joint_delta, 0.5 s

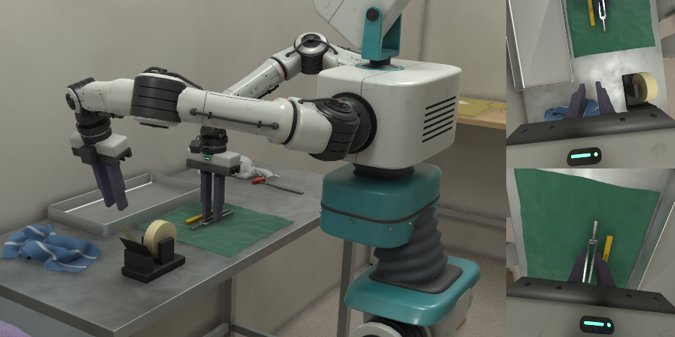R joints 105 -2 -123 77 -66 63 -22, 467 32 839, 0 0 -100, 100 1 0, 22. L joints 109 51 -117 78 -59 74 -70, 534 292 929, 0 -31 -95, -100 -1 0, 26. Torso joints 335. Base. Camera -536 1354 1446, 53 -80 -28, -82 -56 3

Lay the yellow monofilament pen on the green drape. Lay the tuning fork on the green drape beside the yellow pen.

R500500500500500500500515 B500500500
